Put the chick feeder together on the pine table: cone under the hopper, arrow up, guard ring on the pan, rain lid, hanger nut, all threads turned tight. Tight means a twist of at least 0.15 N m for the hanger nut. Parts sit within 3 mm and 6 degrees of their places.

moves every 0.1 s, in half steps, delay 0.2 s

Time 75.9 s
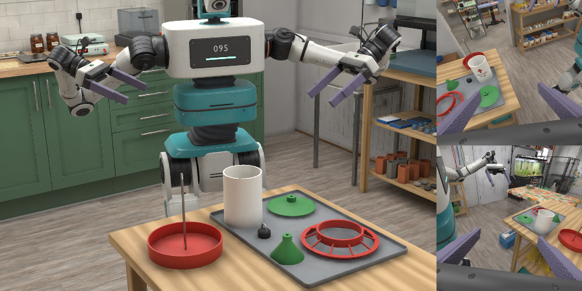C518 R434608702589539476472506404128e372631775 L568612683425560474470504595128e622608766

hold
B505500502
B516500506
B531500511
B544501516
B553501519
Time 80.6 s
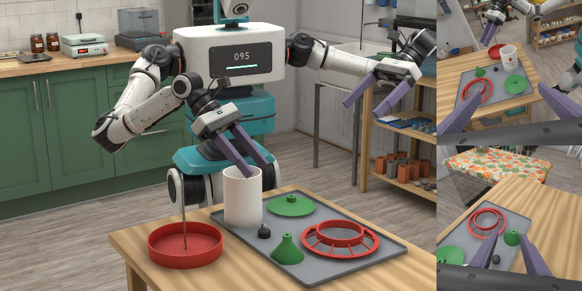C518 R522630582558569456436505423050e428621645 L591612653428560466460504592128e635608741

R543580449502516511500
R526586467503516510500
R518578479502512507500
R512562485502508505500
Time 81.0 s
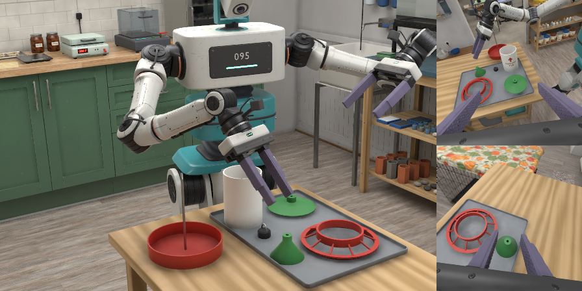C518 R531643571548574453428502430050e440621642 L591612653428560466460504592128e635608741

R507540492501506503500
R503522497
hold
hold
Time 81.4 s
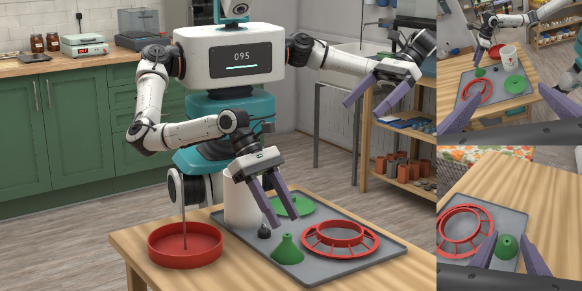C518 R533654569542577451424500435050e446623643 L591612653428560466460504592128e635608741

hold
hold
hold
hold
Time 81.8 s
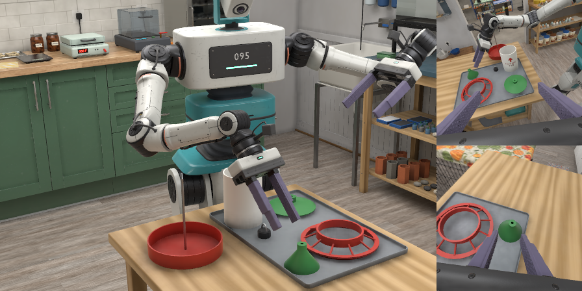C518 R534655568542576451424500435050e446624643 L591612653428560466460504592128e635608741

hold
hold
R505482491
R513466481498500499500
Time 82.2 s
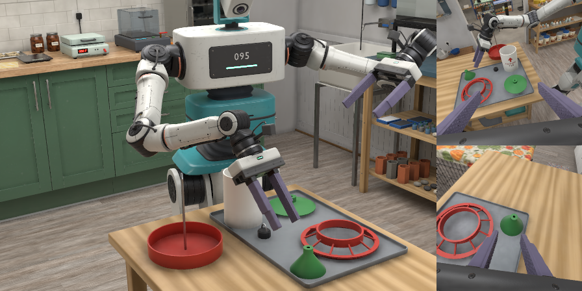C518 R534655568542576451424500435050e446624643 L591612653428560466460504592128e635608741

R521468469496500499500
R526486460495502496500
R525510464
R518528472497500497500
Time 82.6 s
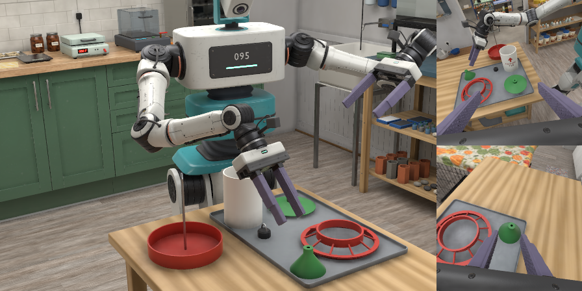C518 R537649563543575450424500435050e450620641 L591612653428560466460504592128e635608741

R511526480
R508518490
R504508495498500499500
hold
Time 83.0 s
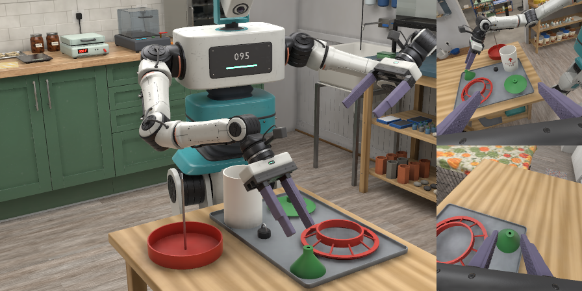C518 R541654558544573449424500435050e456620641 L590612653428560466460504592128e635608741

hold
hold
R506500489497500497500
R512500479493500496500
R513498481493500496500
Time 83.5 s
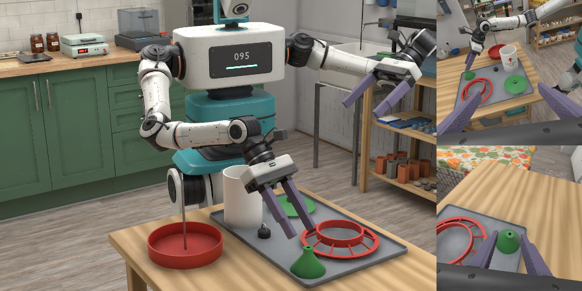C518 R541654557545573448424500435050e456620642 L591612653428560466460504592128e635608741

R510498489
hold
R501500498
hold
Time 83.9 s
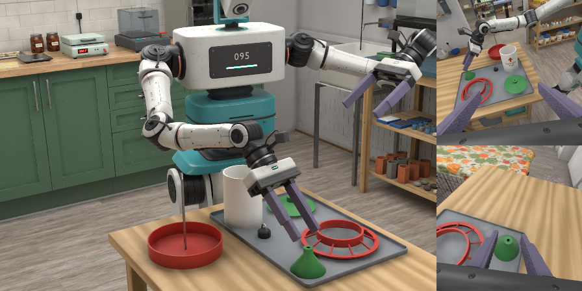C518 R543654554547570446424500435050e458619642 L591612653428560466460504592128e635608741

hold
R504518493498500499500
R508536488
R510540489
R509532492500500500468
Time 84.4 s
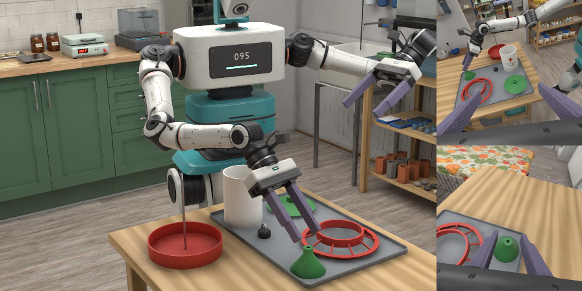C518 R544655553547569445424500435050e459620642 L590612653428560466460504592128e635608741

R504518495
R503508499
hold
hold
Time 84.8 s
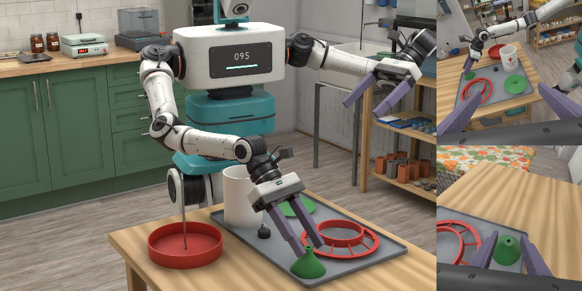C518 R546663551547569445424499435050e462620643 L591612653428560466460504592128e635608741

hold
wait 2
R498500499500500500497
R498500499500500500497
R500500500500500500497
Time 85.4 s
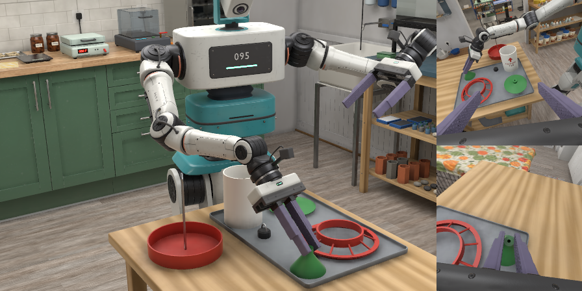C518 R546663551547569445424499435021e462620643 L591612653428560466460504592128e635608741

R500500500500500500497
R500490500500500500495
R500474500
R497454501
R490436505500502500500
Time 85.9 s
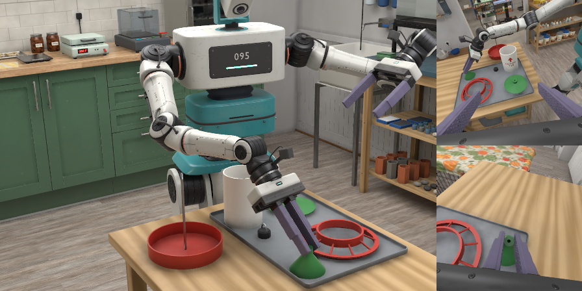C518 R545662551547569445424499435021e462620643 L591612653428560466460504592128e635608741

R471428511500504500500e468496493
R449428520500508500500
R432434525501510498500
R423436528501512498500
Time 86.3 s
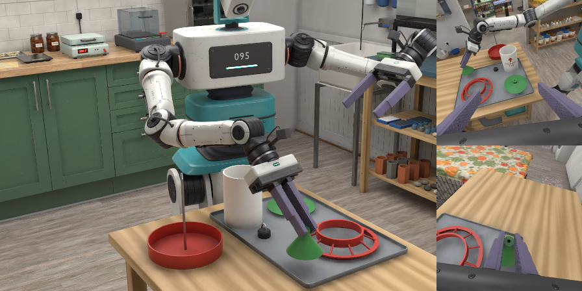C518 R541648553546569444423499437021e455618641 L591612653428560466460504592128e635608741

R422438530502512501500
R421440532502512501500
R422440530502510501500
R420442530502510501500
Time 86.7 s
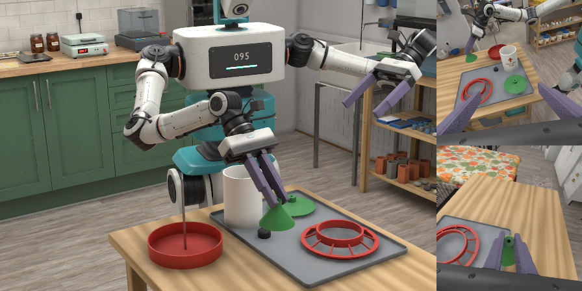C518 R525633559541569440417500444021e440618641 L591612653428560466460504592128e635608741

R422440530500512500500
R422440530500512500500
R419442532502512501500
R418444531502512501500
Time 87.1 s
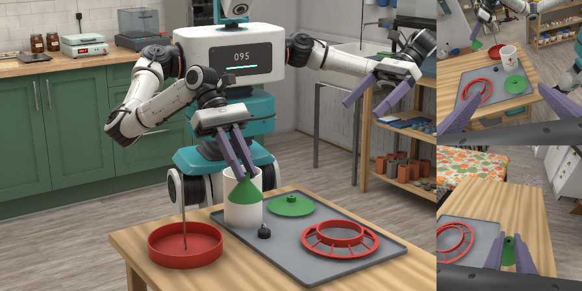C518 R509622565536569437413500450021e431616641 L591612653428560466460504592128e635608741

R415458532502512501500
R412478533500512500500
R419496532500510500500
R434506526502508501500
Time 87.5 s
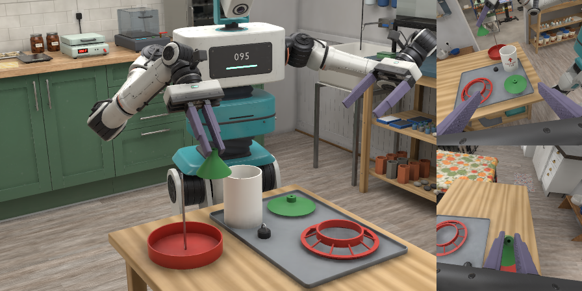C518 R492610572531569434409500458021e420611643 L591612653428560466460504592128e635608741

R451508519502506501500e466506524
R468506512502504501500
R483504507
R495502502500502500500
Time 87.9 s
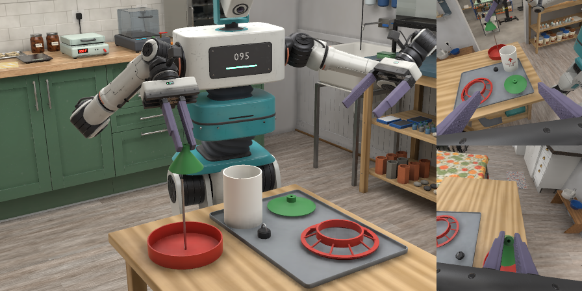C518 R476611578526569432407500464021e407612651 L591612653428560466460504592128e635608741

hold
hold
hold
R501512498502500501500
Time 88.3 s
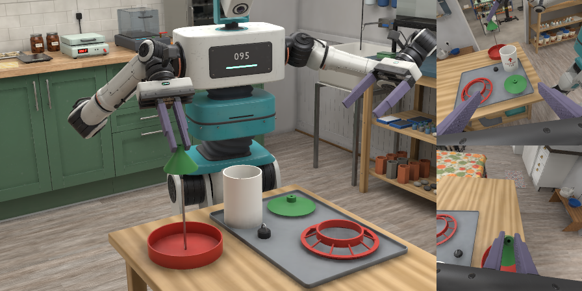C518 R475611578525569432406500465021e407612651 L591612653428560466460504592128e635608741

R501526496
R501530498503500499500
R500532500
R500544500500500500500
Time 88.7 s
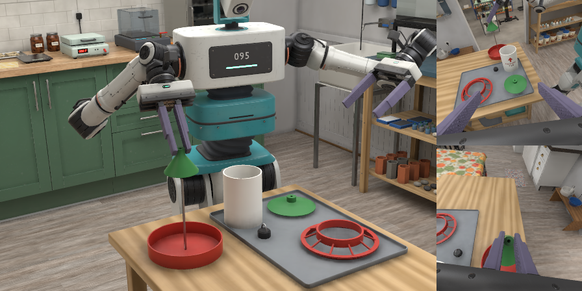C518 R475615578525570433406500465021e406614652 L591612653428560466460504592128e635608741

R500562500
R500580500
R500592500
R500598500
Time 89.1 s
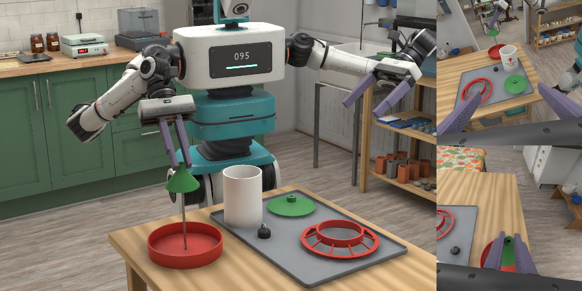C518 R475624578526570433406501465021e404617655 L591612653428560466460504592128e635608741

R500598500
R500596500
R500590500
R500572500
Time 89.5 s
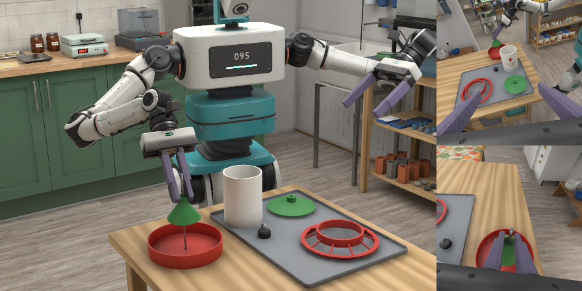C518 R475645578525570433406501465021e400624663 L591612653428560466460504592128e635608741

R499552502
R499534502
R500522500
R500510500
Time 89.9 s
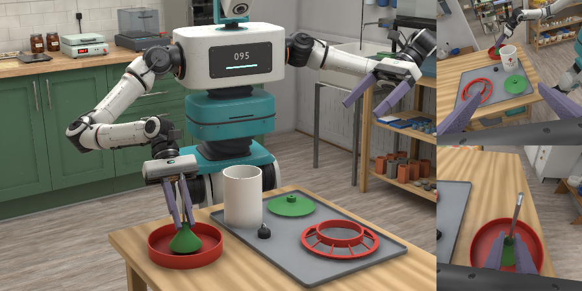C518 R475661578526570433406501465021e399629668 L591612653428560466460504592128e635608741

hold
hold
R499506502502500501529
hold
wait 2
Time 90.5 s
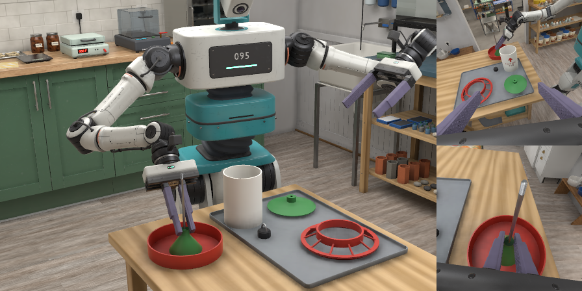C518 R475663578526570433406501465021e400629668 L591612653428560466460504592128e635608741

hold
R500498500
hold
hold
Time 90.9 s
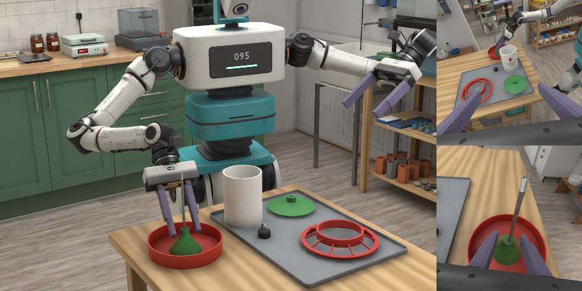C518 R475664578525570433406501465050e400630668 L591612653428560466460504592128e635608741

hold
R497478508
R494454517
R489432526
R489420532500500500540
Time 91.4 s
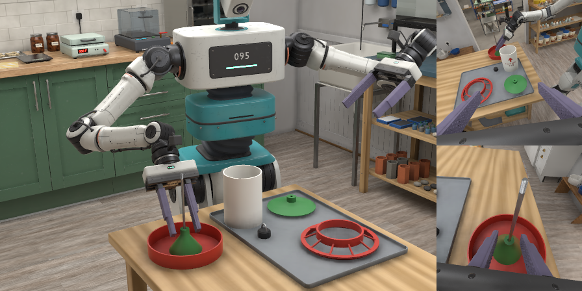C518 R475660579526570433406501465050e398628668 L591612653428560466460504592128e635608741

R488410536500500500540
R491408539502498501540
R514414547502492501540
R541430554504484501540
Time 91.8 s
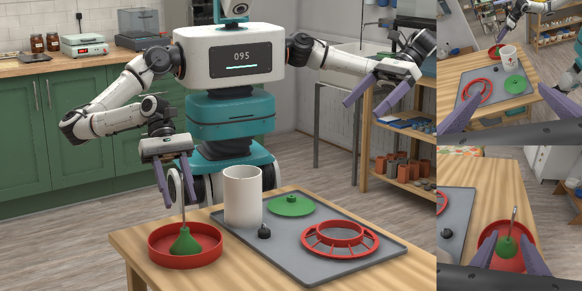C518 R472642586526570433406501465050e394620667 L591612653428560466460504592128e635608741

R568454555503476503540
R587474555505472504538
R595486556505470504500
R597488556505468504500
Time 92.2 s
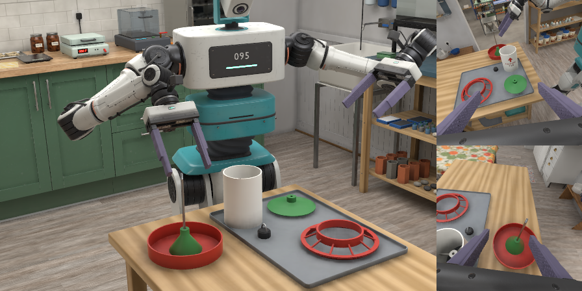C518 R480630596532571437411500455090e397618662 L590612653428560466460504592128e635608741

R592500557506468502500
R581514553506468502500
R560530546504472501500
R539540534502478501500
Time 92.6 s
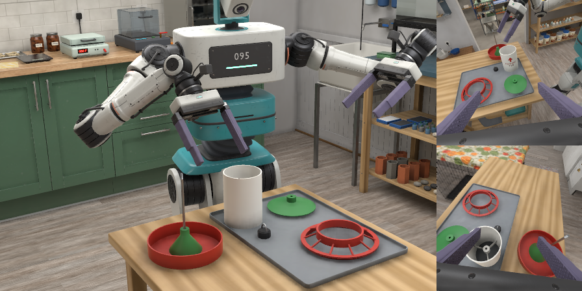C518 R500627609543575449424499436128e411620652 L591612653428560466460504592128e635608741

R521534524502486501500
R510522514502492501500
R506510506
hold
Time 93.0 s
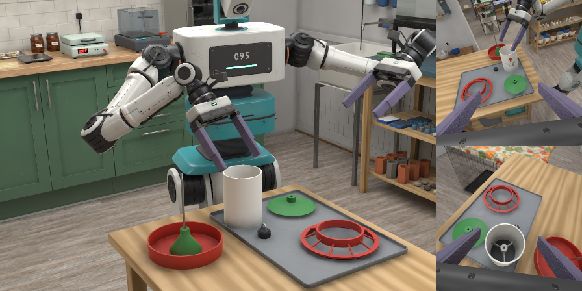C518 R510634617549576458435500424128e414624652 L590612653428560466460504592128e635608741

hold
R498500499
R498504499
R503522499
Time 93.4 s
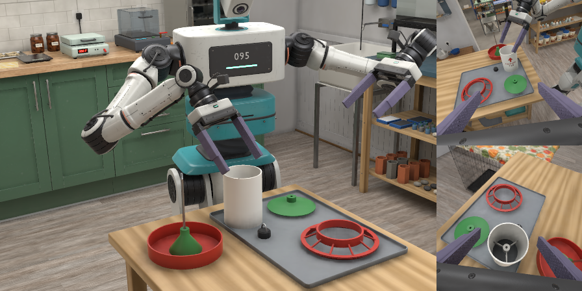C518 R510636618550576459436500423128e414625653 L591612653428560466460504592128e635608741

R506544496
R507560492
R507566492
R508556494
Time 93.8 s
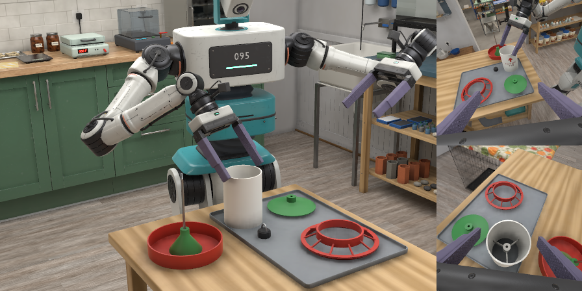C518 R511642617550577459436500423128e413627655 L591612653428560466460504592128e635608741

R506542496500500500469
R503522497
R502508501
hold
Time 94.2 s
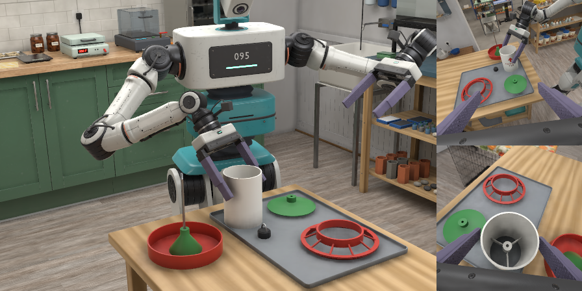C518 R513654616550577459436500423128e412631659 L591612653428560466460504592128e635608741

hold
hold
hold
hold
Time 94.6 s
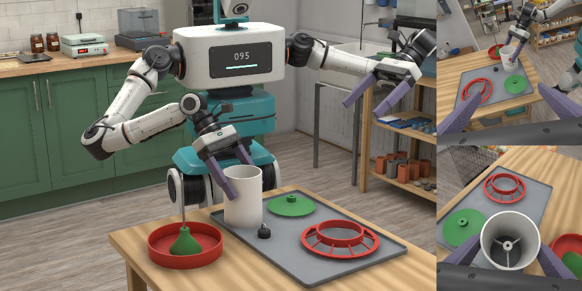C518 R513654616550577459436500423100e412631659 L591612653428560466460504592128e635608741

hold
R500480500
R498458499
R494436494500502500500
R486420485498506499500
R474412472500512500500
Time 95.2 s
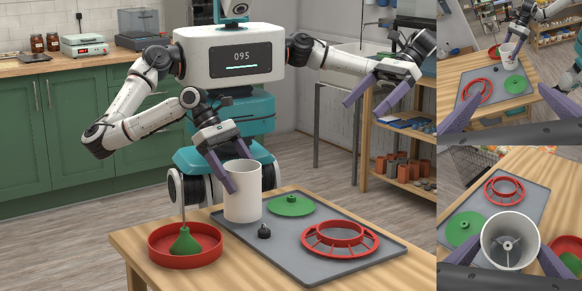C518 R512646616549577459436500423100e413629656 L591612653428560466460504592128e635608741

R459408459500518500500
R453408452500522500500
R451412452500524500500
R452412450500524500500
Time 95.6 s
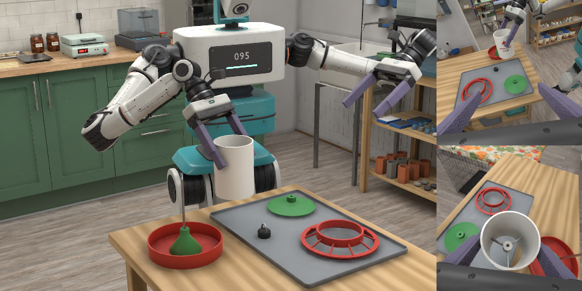C518 R506629609545577454429500430100e415622651 L591612653428560466460504592128e635608741

R450412449498522499500e493432477
R450412449498522499500e483416482
R446418448500524500500e479416488
R440438439500524500500e480434497
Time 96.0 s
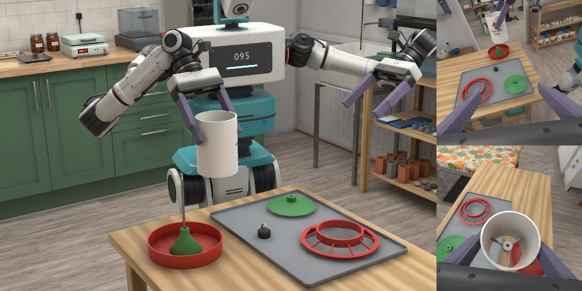C518 R495610598537577447418500443100e415610645 L591612653428560466460504592128e635608741

R432462432498524499500e479464506
R437486438498520499500
R449504451497514501500
R466508465497510501500
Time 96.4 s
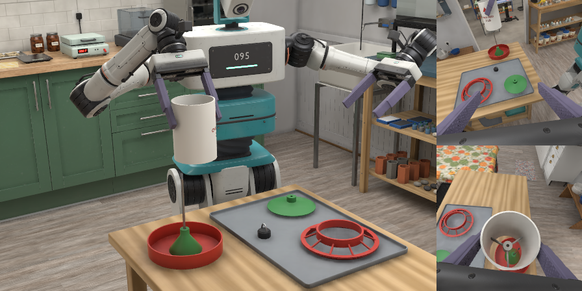C518 R480598583526577441408501460100e410596644 L590612653428560466460504592128e635608741

R480506478500506500500
R491500490
hold
hold
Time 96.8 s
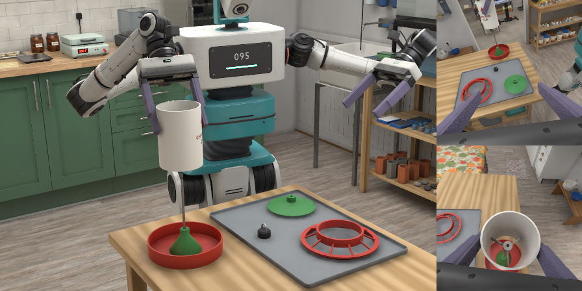C518 R475599577523577440407500464100e409596645 L591612653428560466460504592128e635608741

hold
hold
hold
R501500503
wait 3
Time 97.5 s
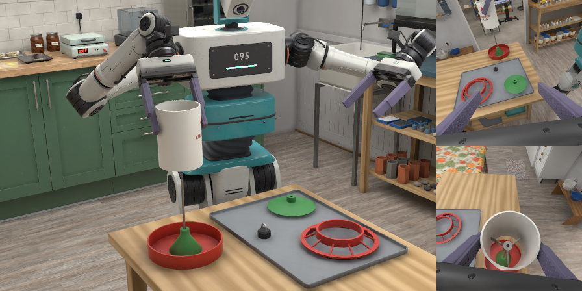C518 R475599578523577440407500465100e409596645 L591612653428560466460504592128e635608741

R500520500
R501542498
R501554498
R501554498
R500544500
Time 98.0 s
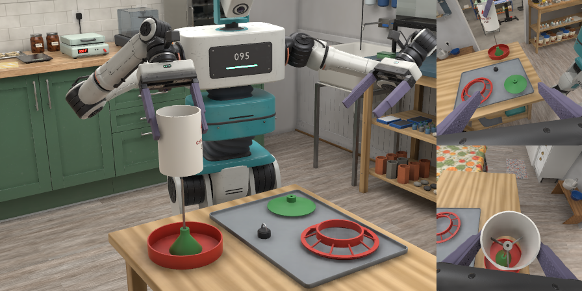C518 R475604577523577440406500465100e407598646 L591612653428560466460504592128e635608741

R500534500
R502528501
R499528502
R500538500
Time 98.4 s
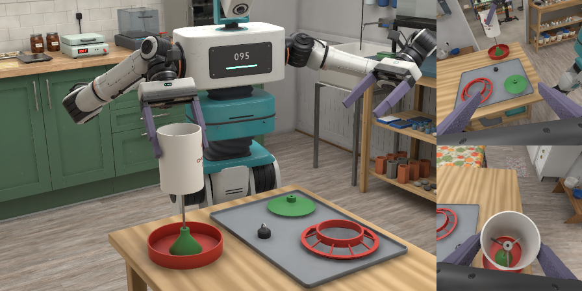C518 R475615577523577440406500465100e404603649 L591612653428560466460504592128e635608741

R500554500
R500574500
R500586500
R499588502
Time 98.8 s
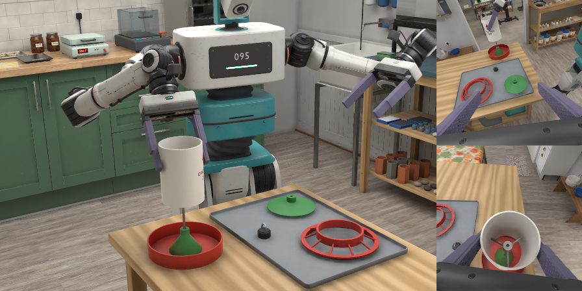C518 R475623577523577440406500465100e402605651 L591612653428560466460504592128e635608741

R499582502
R500566500
R500546500
R500530500
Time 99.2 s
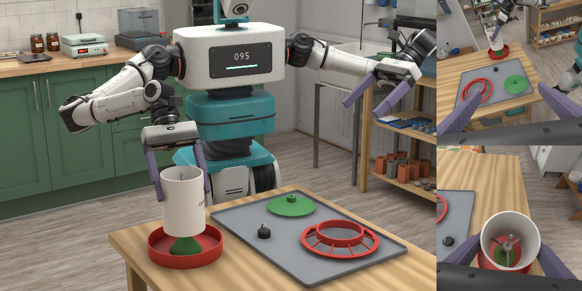C518 R475643577523577440407500465100e399612657 L591612653428560466460504592128e635608741

R500520500
R500510500
hold
hold
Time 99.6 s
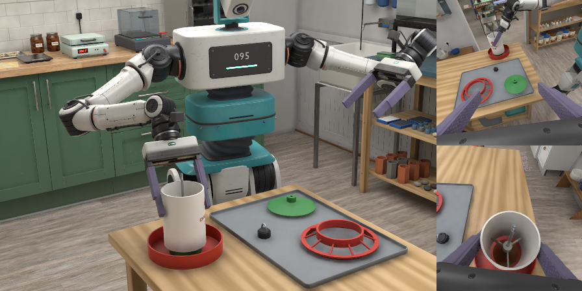C518 R475649577523576440407500465100e398613658 L591612653428560466460504592128e635608741

R499502502502500501528
hold
hold
hold
hold
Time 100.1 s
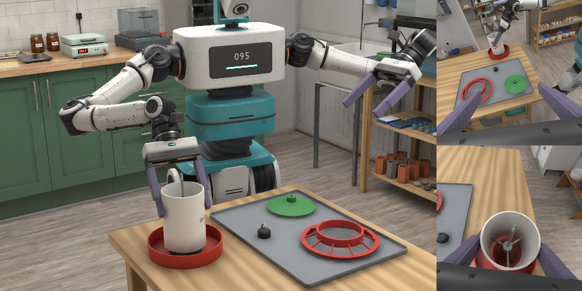C518 R475650577523577440406500465110e398613658 L591612653428560466460504592128e635608741

hold
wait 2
R500476500
R500450500
R500428500
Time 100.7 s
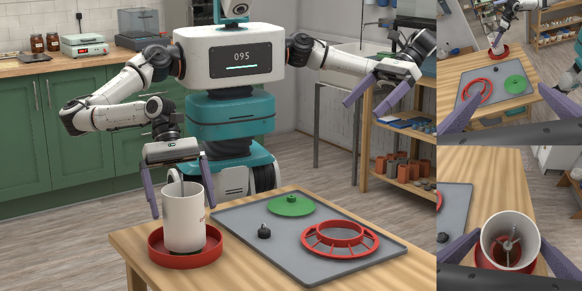C518 R475650577523577440406500465128e398613658 L591612653428560466460504592128e635608741

R502414501
R504404499
R513406500
R544438502500494500500
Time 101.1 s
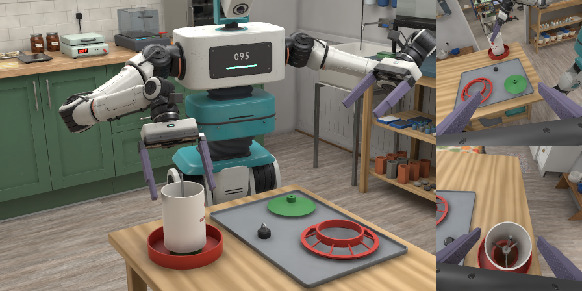C518 R476632577523577440407500464128e401608653 L590612653428560466460504592128e635608741

R581478504498486499500
R597514506498484499500
R600530505498486499500
R599538507498484499500
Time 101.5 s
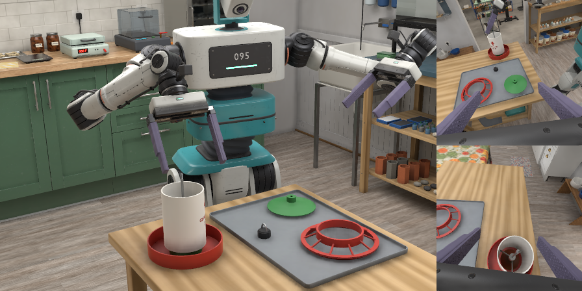C518 R485622578526577441408500460128e409606647 L590612653428560466460504592128e635608741

R599538507498484499500
R601540507499484497500
R601538507497484497500
R599538508496484499500
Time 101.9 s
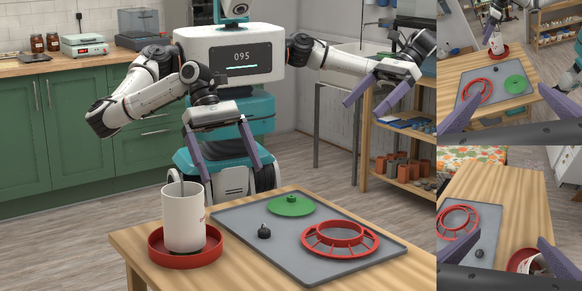C518 R509630580534576444414500448128e425612642 L590612653428560466460504592128e635608741

R599538508498484499500
R599538507499484497500
R599538507499484497500
R599538508499484497500
